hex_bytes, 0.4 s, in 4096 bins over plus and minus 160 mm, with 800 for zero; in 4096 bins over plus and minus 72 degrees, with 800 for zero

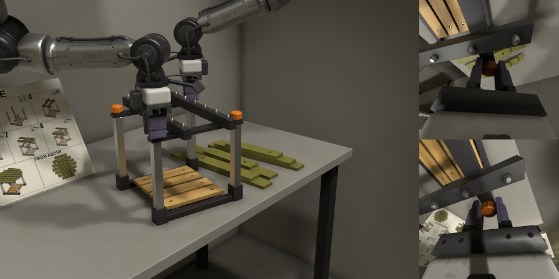R -124 346 1002, 0 100 0, 37 0 -93, 27. L -56 345 1306, 1 100 0, -14 0 99, 26. Base. Camera 1317, 0 35 94, 100 1 0

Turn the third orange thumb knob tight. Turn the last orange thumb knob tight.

8008008007FE7FD7F88DC800800800800800800974800800800
